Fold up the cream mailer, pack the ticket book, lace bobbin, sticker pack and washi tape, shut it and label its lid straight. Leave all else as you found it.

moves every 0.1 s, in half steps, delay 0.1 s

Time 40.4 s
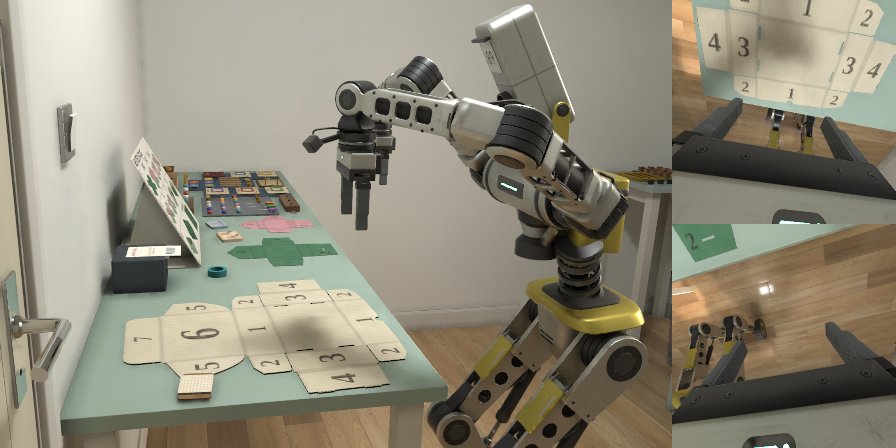C514 R530582708500600500480500598110e548509640 L509570539500600500480500598110e570526502

hold
R500496500 L500496500
R500484500e500484500 L500484500e500484500
R500466500e500466500 L500466500e500466500
R500452500e500456500 L500452500e500454500
R500446500e501454498 L500446500e500452503
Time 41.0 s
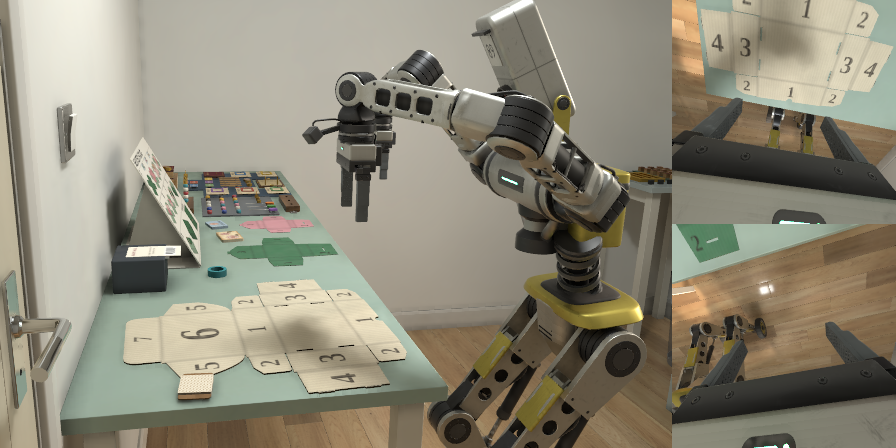C514 R530577708500600500480500598110e548505640 L509565539500600500480500598110e570522503

R500450500e501456498 L500450500e500454503
R500456500e500458500 L500456500e500458500
R500460500e500458500 L500460500e500460500
R500460500e500458500 L500460500e500460500
R500460500e500458500 L500460500e500460500
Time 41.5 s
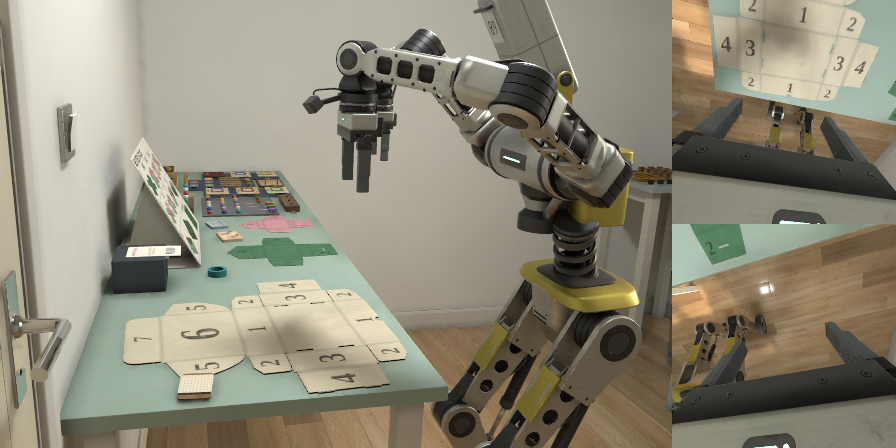C514 R530563708500600500480500598110e548491640 L509551539500600500480500598110e570508503

R500464500e499458502 L500464500e501460498
R500474500e496462502 L500474500e500464497
hold
hold
hold
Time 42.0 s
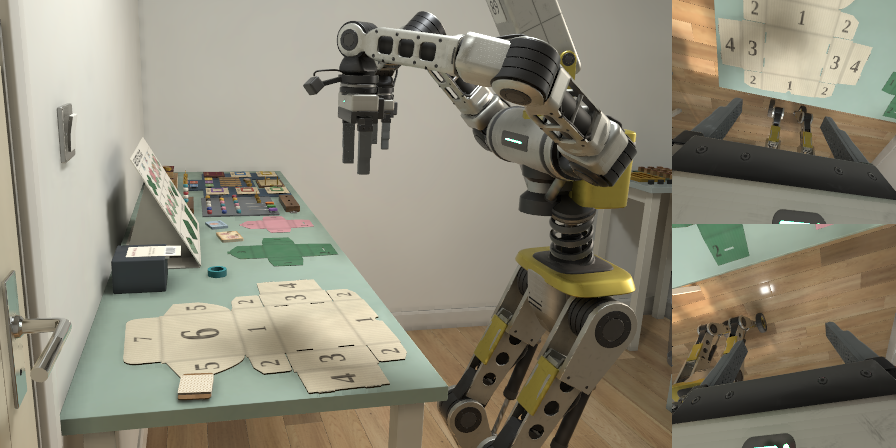C514 R530558708500600500480500598110e548484640 L509546539500600500480500598110e570502502

hold
hold
B499500501
B490500510
B475499524
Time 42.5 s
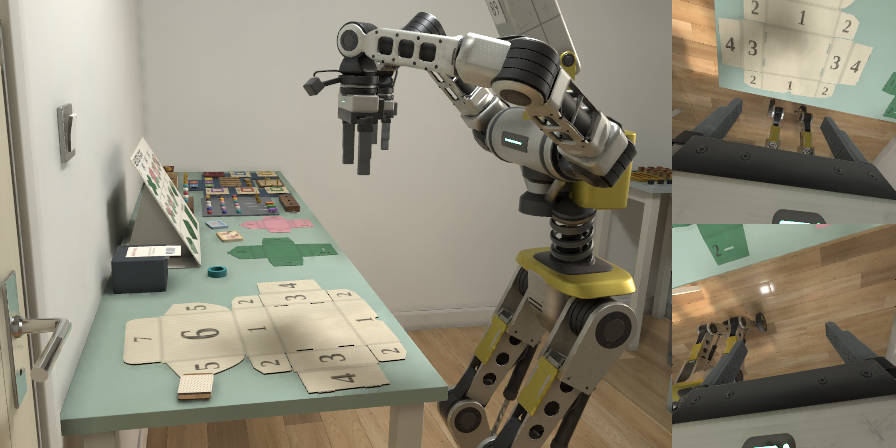C514 R529558707500600500479500598110e549484640 L510546538500600500479500598110e573502502

R503496500 B459499539
R506496499 L508496499 B449498549
B445498553
R498500499 B448497550
B457498541
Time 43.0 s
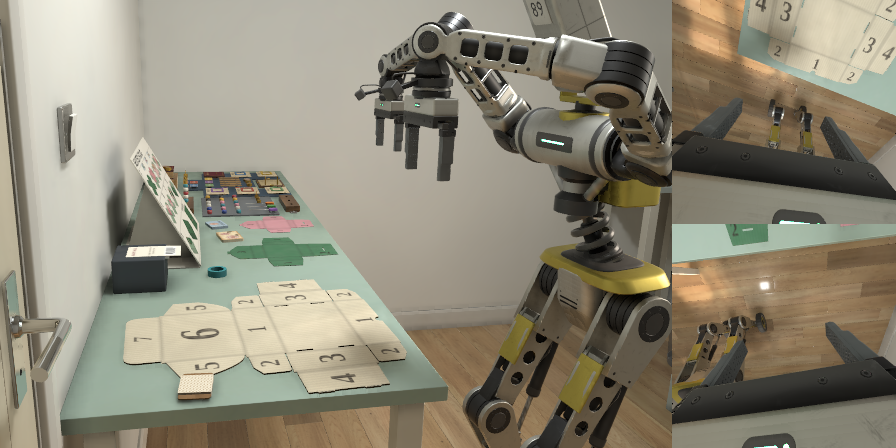C514 R538557697500600500463500593110e567485634 L548546527500600500462500593110e614502502

B471499528
R497502500 B489500513
R497502500 L493502500 B506500506
B522500510
R497502500 L496502499 B535500519
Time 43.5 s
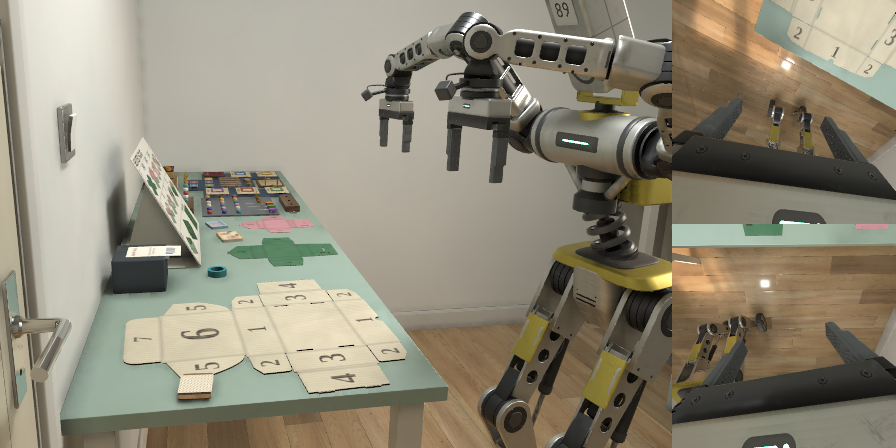C514 R536557692500600500457500590110e570484630 L557545523500600500457500590110e625502502

R497500498 B546501528
L500502497 B555502533
B560502537
B562502538
B561502537
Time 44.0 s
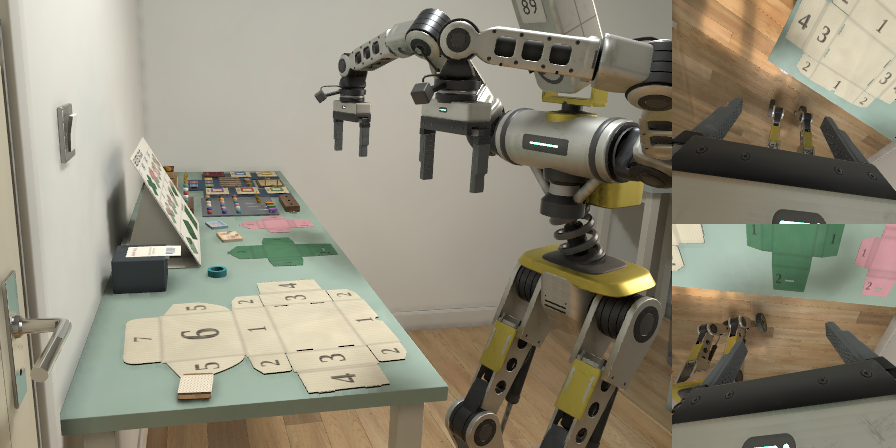C514 R501557663500600500446500584110e542485607 L543546498500600500446500584110e613502486

R501500498 B556502534
L501500498 B547502529
B536501522
L503498502 B523501514
R504498505 B510500505
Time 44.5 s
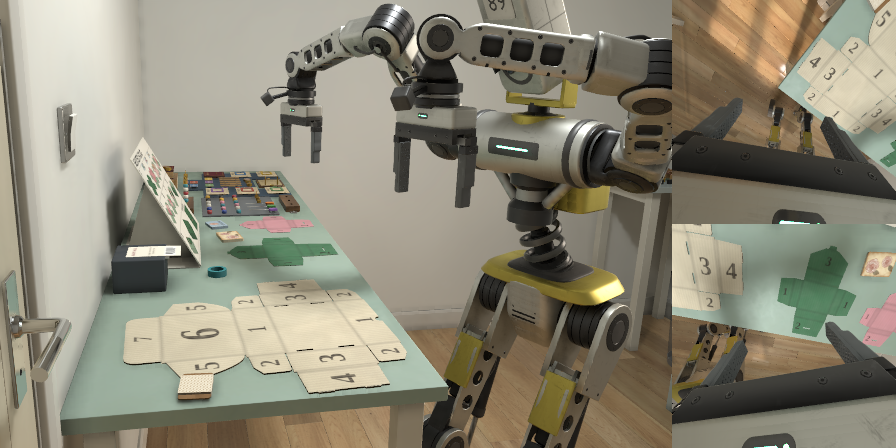C514 R478558638500600500439500579110e525485587 L534546477500600500438500579110e606502473

B501500492
L502496504 B498500476
L498498503 B498500459
R499502502 B499500445
B499500436
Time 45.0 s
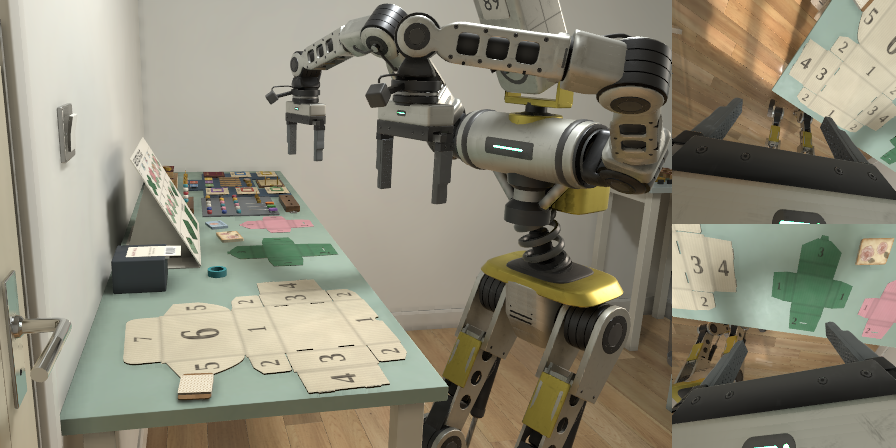C514 R484557651500600500447500585110e524484594 L523546485500600500447500585110e593502473

R500500503 L499500502 B499500432
L499500502 B499500433
B500500439
R500500500 B500500450
L501500498 B499500465
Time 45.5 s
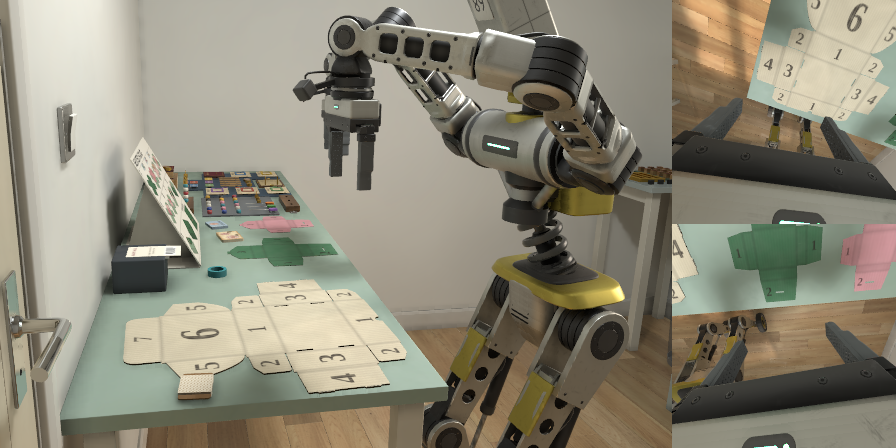C514 R502557676500600500466500594110e528484610 L504546506500600500466500594110e572502478

B499500483
R500500497 L502500497
R498500496 L501500496
hold
hold
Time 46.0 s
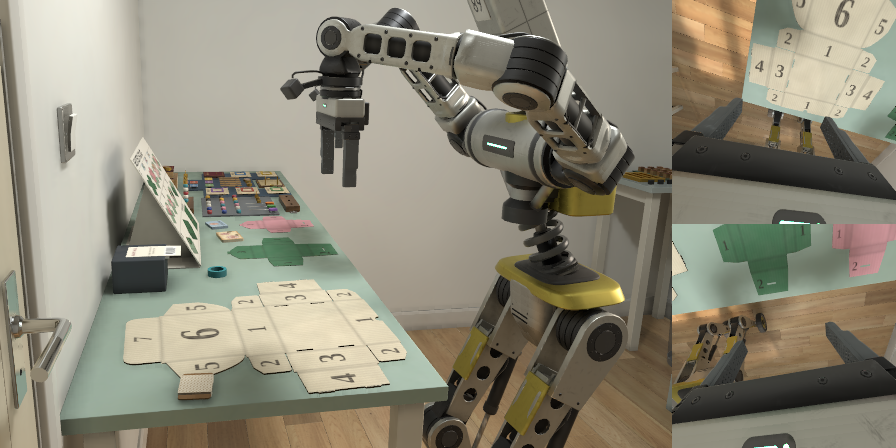C514 R506557681500600500471500596110e530485615 L501546510500600500470500595110e566502480

hold
hold
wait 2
L498502506503498500500
L497504513506496502500
L496506522510496503500
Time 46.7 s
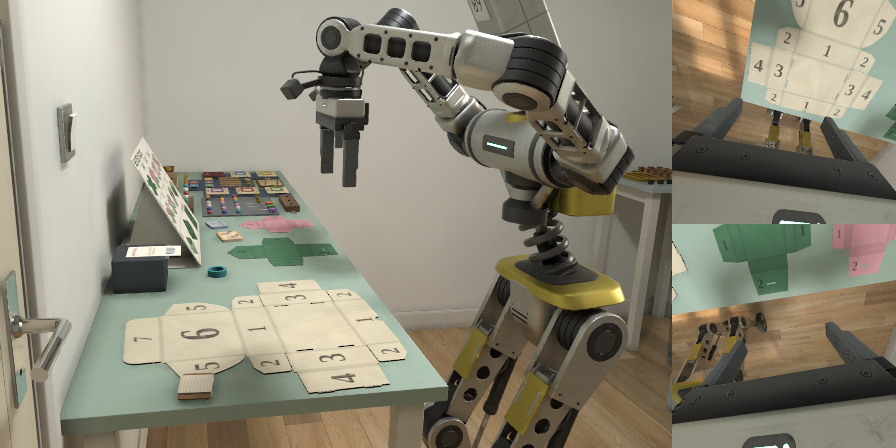C514 R506558681500600500471500596110e530485615 L501546512500600502469498595110e566502480

L495508529513494503500e500498500
L494510538519490502500e500496503
L493508548523486503500
L493508555526484502500e500504497
L492506562530482500500e500500500
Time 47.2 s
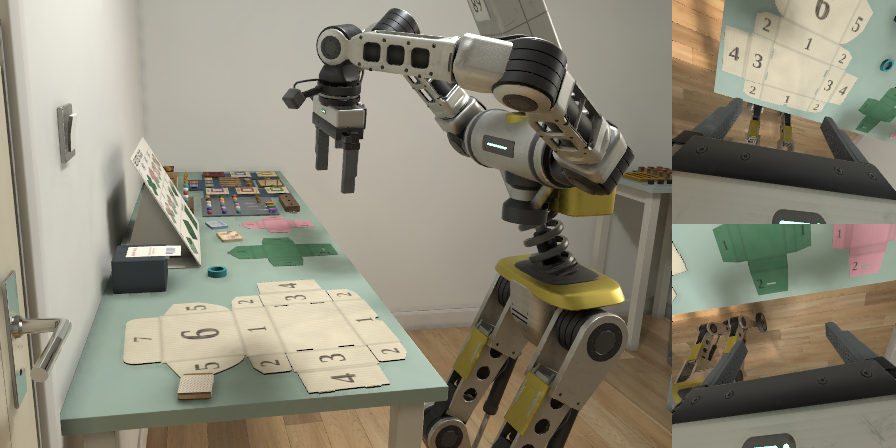C514 R506557681500600500471500596110e530485615 L499548523496598519460481590110e566502480

L490504568536478500500e500500500
L490498575540474498500e500504497
L489494577542468495500e500504497
L487488579547464491500e500504497
L486482580550460488500e500504497
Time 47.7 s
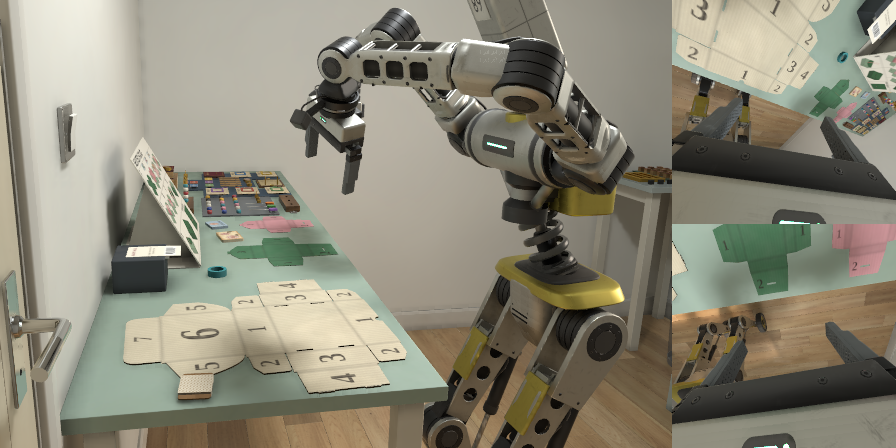C514 R506557681500600500471500596110e530484615 L497548540491587548441457568110e565503480

L481476577552456482500e500506497
L477472573555452477500e498506496
L470468565559448472500e498506496
L464466553560442465500e501506496
L458468538561438461500e501506496
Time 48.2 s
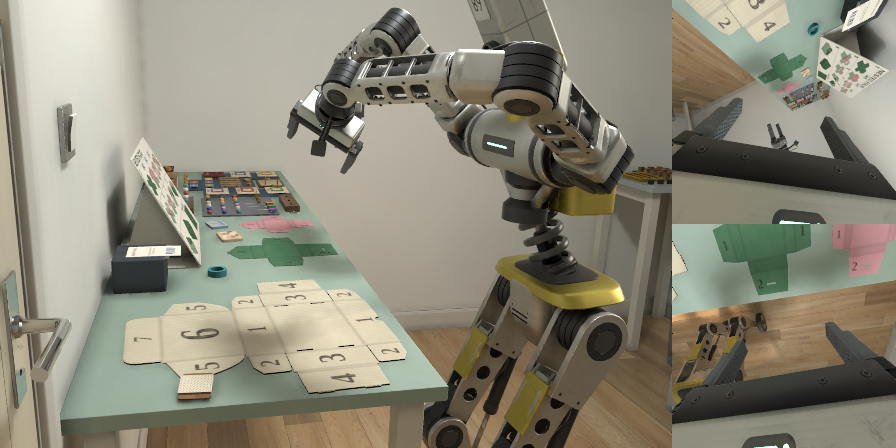C514 R506558681500600500470500596110e530485615 L490540561475555580411455503110e565504479

L449470524561434456500e501506496
L442480506562432449500e498508496
L439494488563428445500e498508496
L439512468562424442500e500504497
L442530450560422438500e501506496
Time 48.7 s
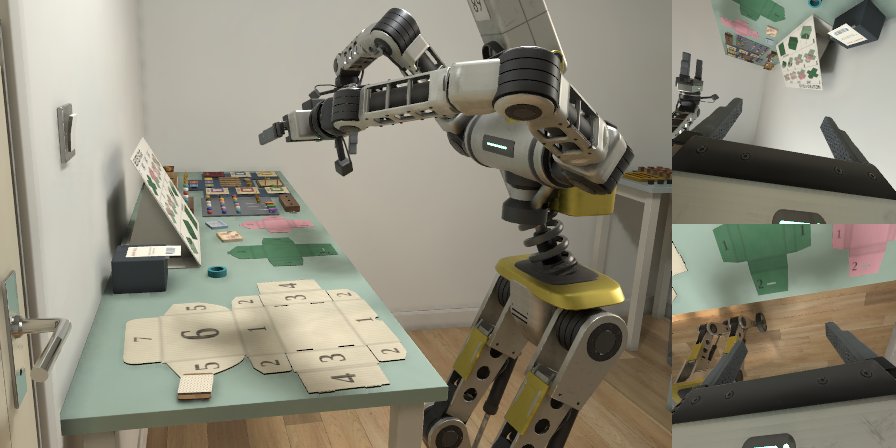C514 R506557681500600500471500596110e530485615 L476536562445530578420508440110e565505479

L450552434558418434500
L461576422557416433500
L478598417549420439500e495534484
L496604426537436452500e493568470
L509602436525452464500e496592462
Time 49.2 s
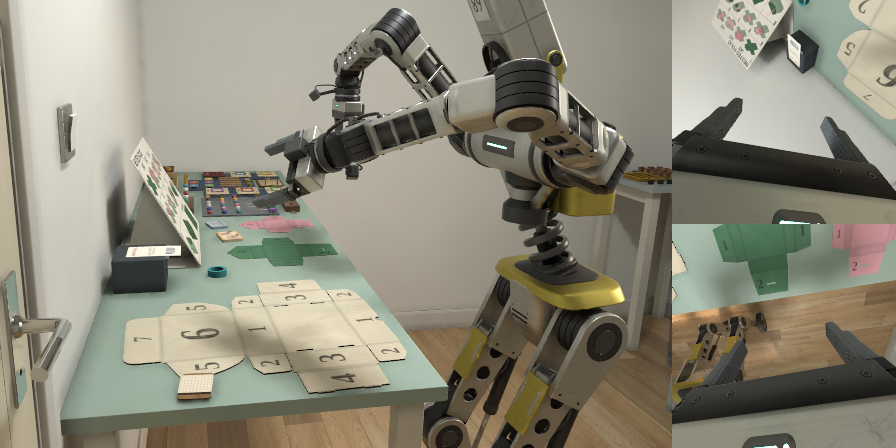C514 R506557681500600500471500596110e530485615 L467557542418541539503572431110e564513475

L516600439517462468500e508594460
L522600439517462465500e514592465
L524596443523460460500e511594476
L517586465539454452500e499578492
L497552518560448448500e470538522
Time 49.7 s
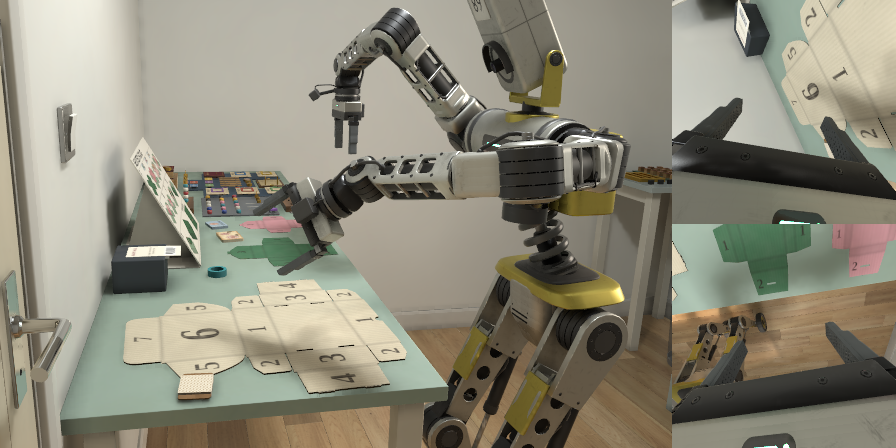C514 R506557681500600500470500596110e530484615 L472583527426564521552575460110e565537468

Re502504501 L480514563571442451500e445498548
L481492561563438455500e448476551
L495502526547434455500e461482541
Re498498499 L507512498536432457500e475488529
L513516487530432458500e484488521
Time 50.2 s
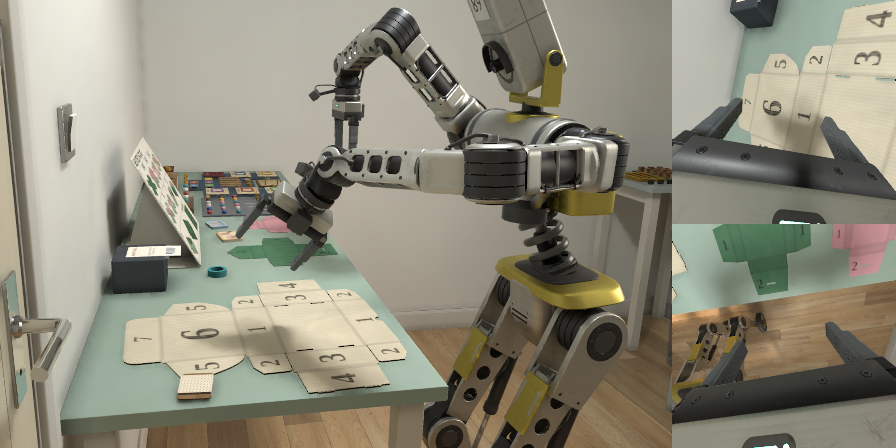C514 R506557681500600500470500596110e530484615 L469586537444580520581547535110e554535478

L518516486526432460500
L521508489524432463500
L526508492520434465500
L526506495516438467500
L525502497513442470500
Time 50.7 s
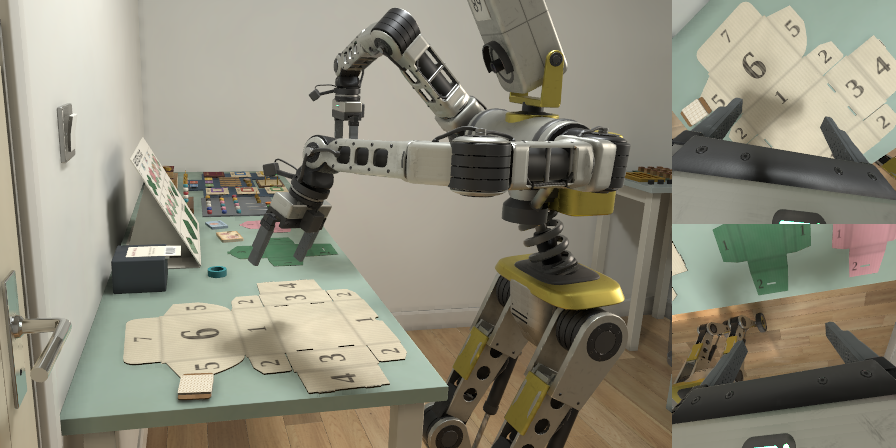C514 R506557681500600500471500596110e530485615 L476589534465593510553511584110e551534483

L527500498510444470500e488490519
L527498501509448472500e488490519
L527496501507452475500e491490515
L524496501504456478500
L523494500503460480500
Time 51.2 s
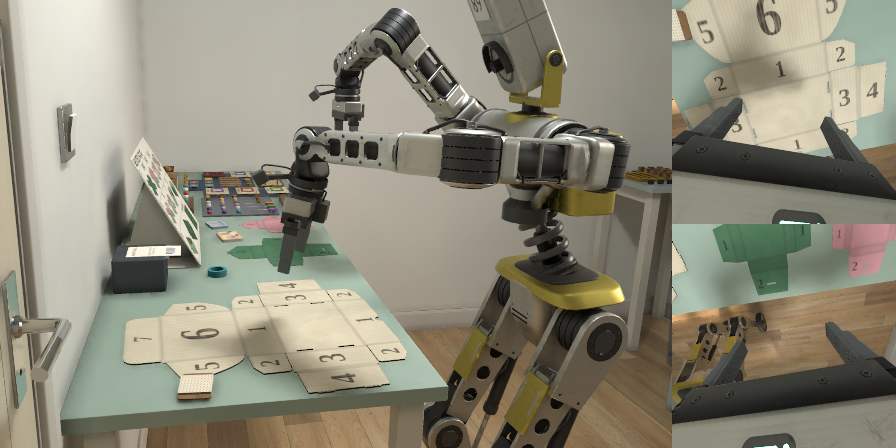C514 R506558681500600500471500596110e530485615 L483588534485599505509496599110e548532488

L520494500501464483500
L518494499499468484500
L514494495497472488500
L512494494497478490500
L510496493496482492500
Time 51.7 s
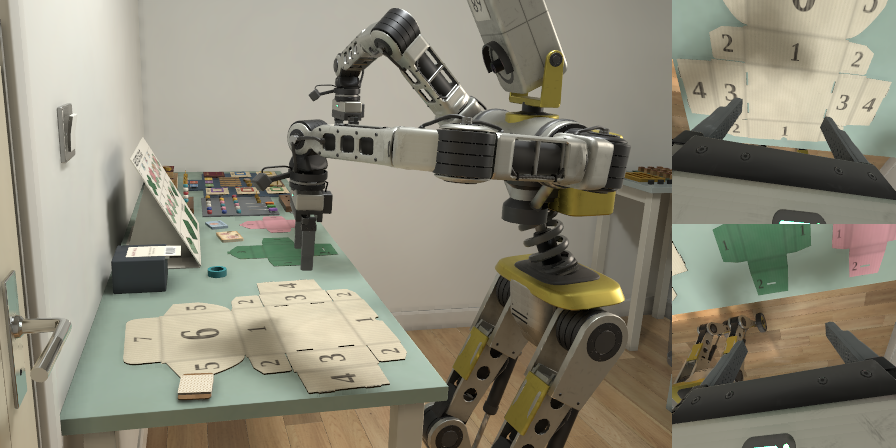C514 R506557681500600500471500596110e530485615 L487586533497600502481497598110e547531490

L507496490496486495500
L505496494497490498500
L502498497498494499500
L501500498
hold
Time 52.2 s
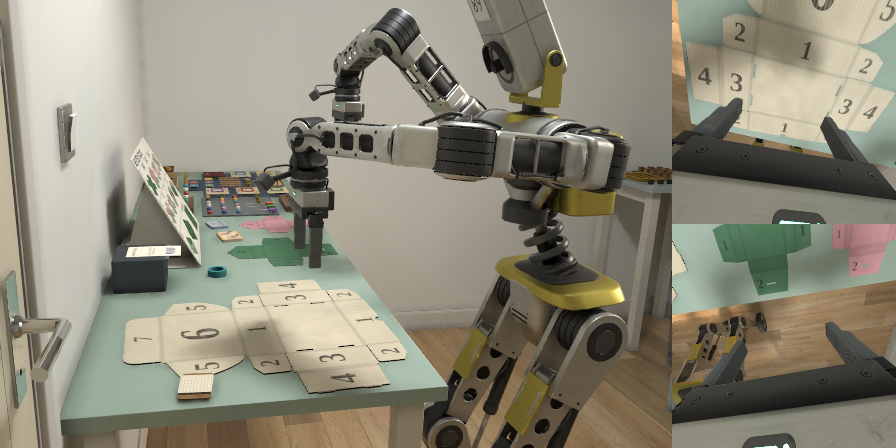C514 R506557681500600500471500596110e530485615 L488586532500600500472500596110e547530490

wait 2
R498502503503500500500
R493504512506500499500e488512496
R487508520510498500500e478522493
R484510528516496499500e472532491 Le500508500
R478512536520494497500e466544489
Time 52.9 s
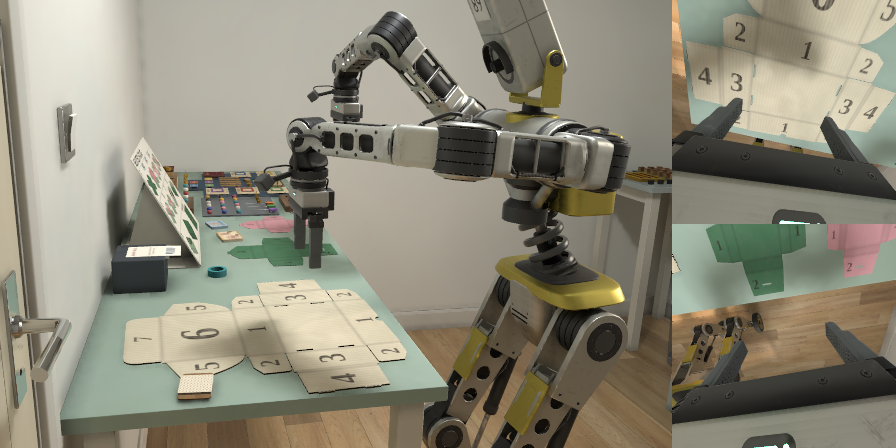C514 R504559684500600505470495595110e526489614 L488586532500600500473500596110e547531490

R473514542522494497500e460556487
R471516548528490496500e455566486
R467516550531488496500e457574484
R461514551533484493500e458582485
R458516551536480492500e463590486
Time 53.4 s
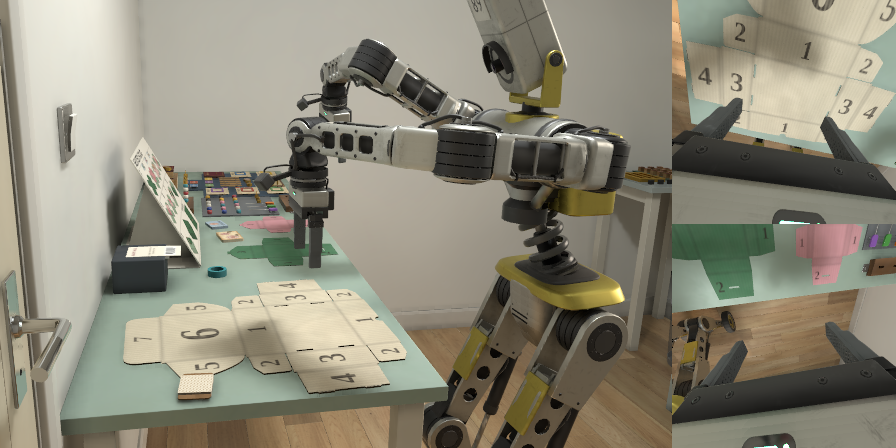C514 R496562696502596529461474588110e515507610 L488586532500600500473500596110e547531490

R454518550537478491500e467598487
R451518543536476490500e473602489
R451520538535472487500e480600493
R448522531534470486500e489602491
R449526524529470485500e495600496 Le499496502
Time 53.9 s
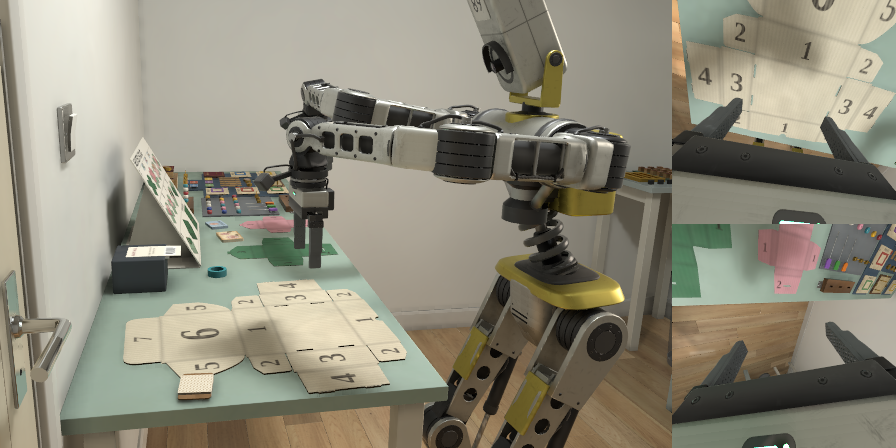C514 R484567707501581559440454565110e509533608 L488586532500600500473500596110e547531490

R451530518527472485500e502590497
R456532511524474486500e506586502
R459528504521474486500e510574500
R468530503517478488500e512562501
R474526500513482490500e512550501
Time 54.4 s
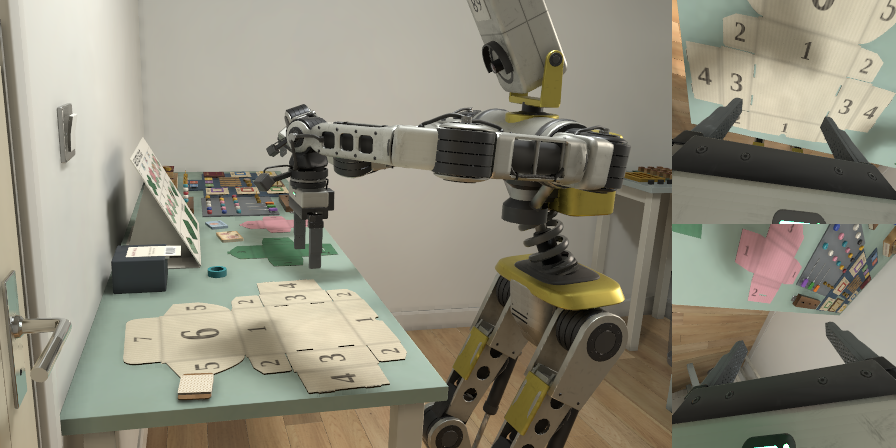C514 R473574711496567574422452539110e510551608 L488586532500600500473500596110e547531490

R480520500509486492500e509534502
R487514497506490495500e504520501
Re503510500
R500502500
hold
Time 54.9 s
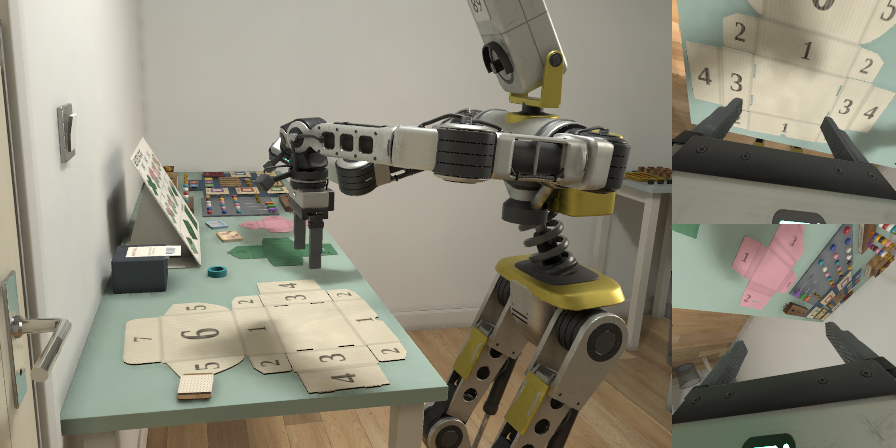C514 R468579710491562578415455526110e512560608 L488586532500600500473500596110e547530490

hold
hold
Re503518510
Re509548525
Re515566537
Re517566543
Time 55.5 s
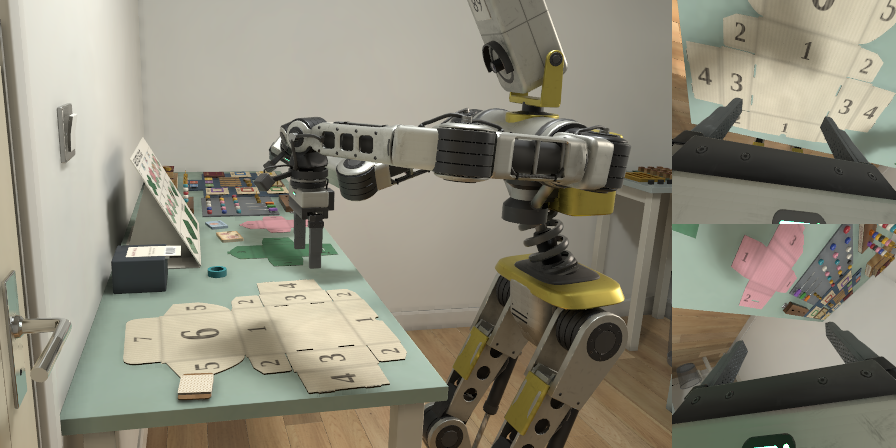C514 R468579711491562578415455526110e514568613 L488586532500600500473500596110e547531490

Re519562550
Re522558557
Re522554563
Re523548568
Re525540572
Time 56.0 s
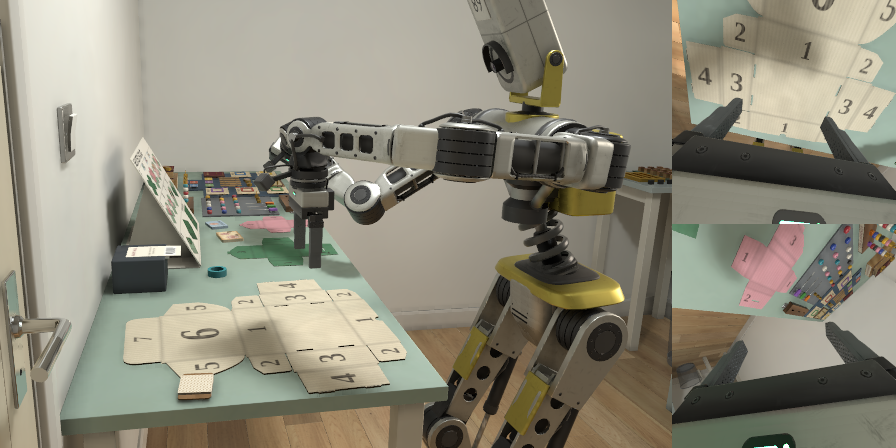C514 R468579711491562578415455526110e520583628 L488586532500600500473500596110e547531490

Re525530570
Re516516545
hold
hold
R477494480477504517493
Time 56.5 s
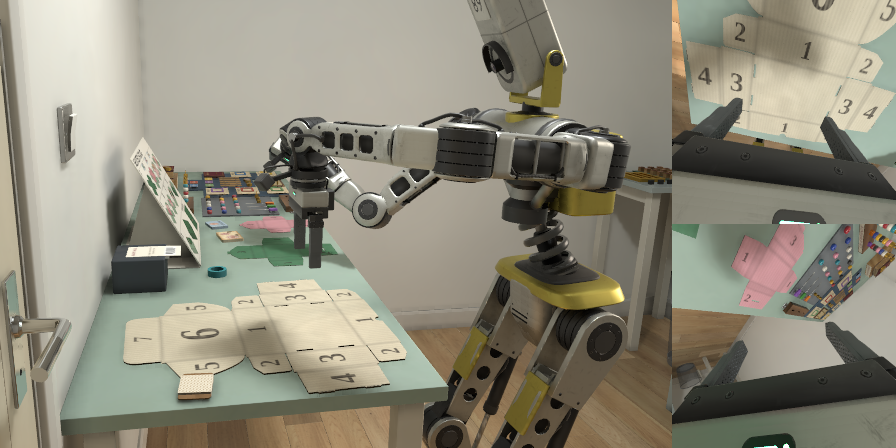C514 R468579711491562578415455526110e523588637 L488586532500600500473500596110e547530490

R456488459453506535486
R450484444443508542500
R456488439441508540494
R463486434443506542500
R468484430443508542493
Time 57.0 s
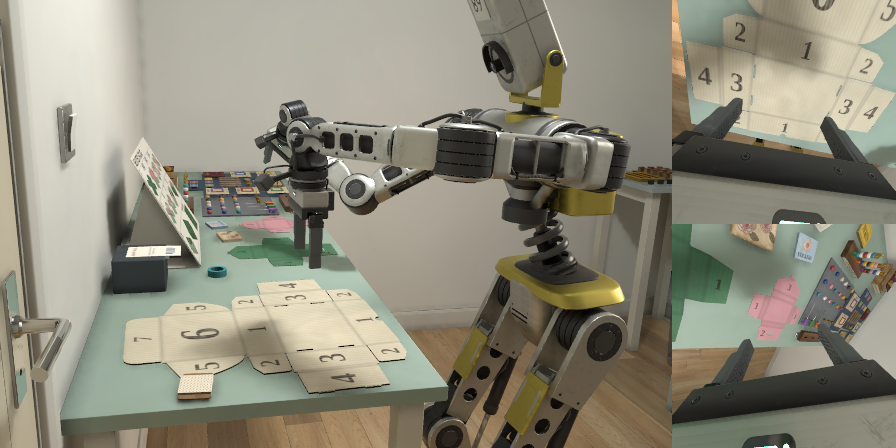C514 R458576698472584547433448553090e513573630 L488586532500600500473500596110e547531490

R473486426443508542500
R479486426444508540493
R484486422444508540500
R488486420443508542493
R494486420443508542500e505474438
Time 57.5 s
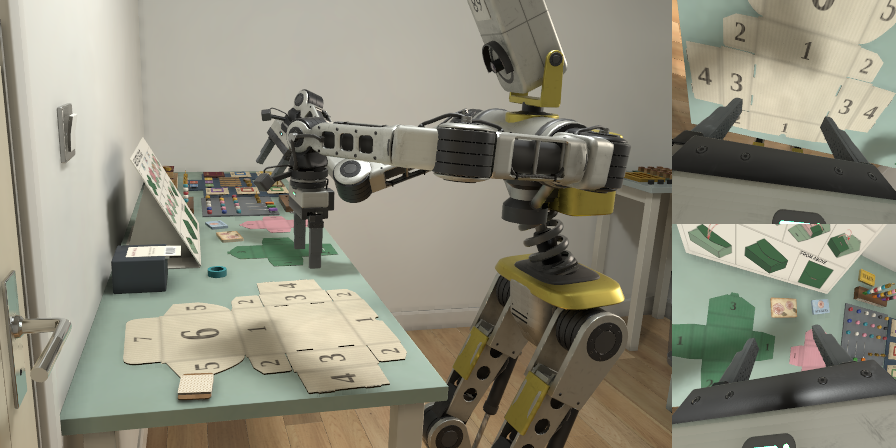C514 R452573681444583510454460579076e510565620 L488586532500600500473500596110e547531490

R499486419444506540493e508472433
R504486420444506540500
R507486425448508538500
R505490454466506524500e520522470
Re520562510
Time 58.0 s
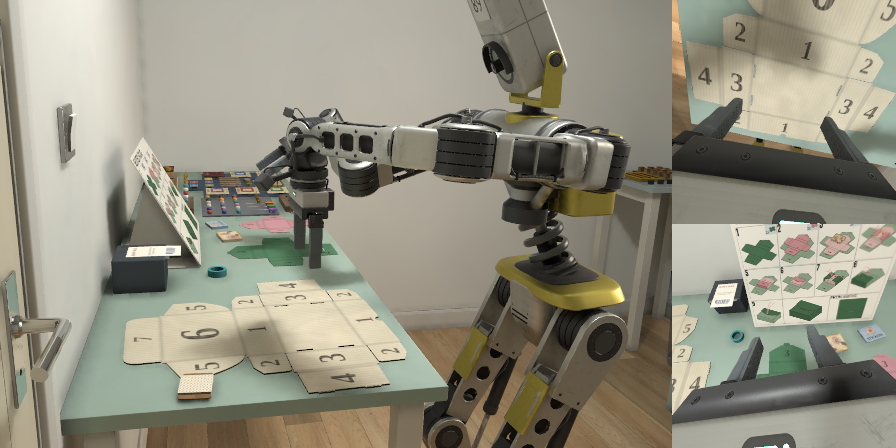C514 R453568658416550478471494596062e515561602 L488586532500600500473500596110e547531490

Re520580536
Re523578543
Re525574547
Re528570552
Re529566558
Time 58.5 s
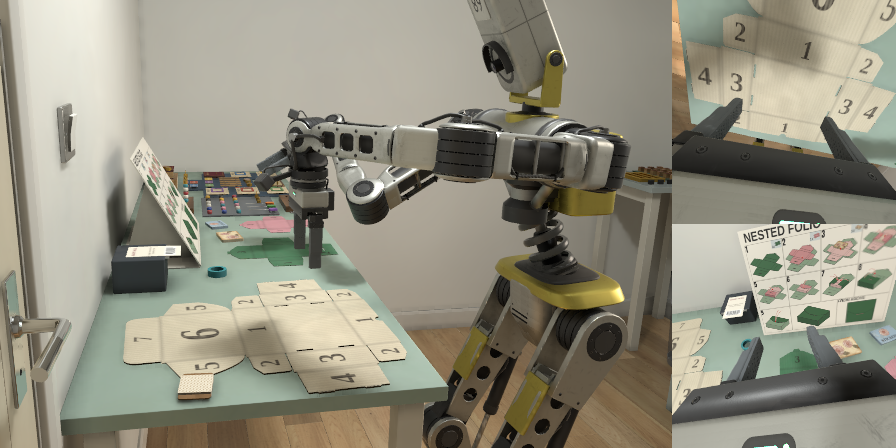C514 R453568657416549477471495596062e521581613 L488586532500600500473500596110e547531490

Re532560563
Re536554568
Re538548572
Re539542578
Re541536582
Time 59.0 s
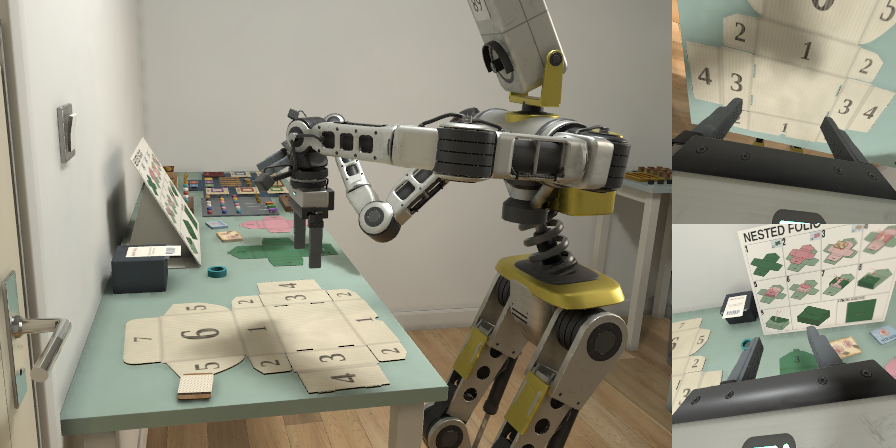C514 R453569657416549477471495596062e530595632 L488586532500600500473500596110e547531490

R500500500e543528586
Re543518589
Re544508590
Re545500593
Re545490595
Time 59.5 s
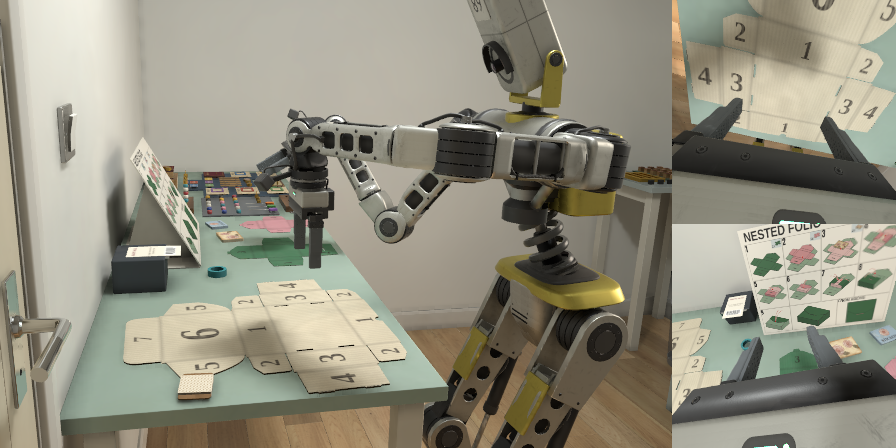C514 R453568657416548477471495596062e542598656 L488586532500600500473500596110e547530490

R501500498499498502497e543482591
R510498470494490505500e534492551
R521498433487480507500
R536500404489468504500
R547504393498458499500
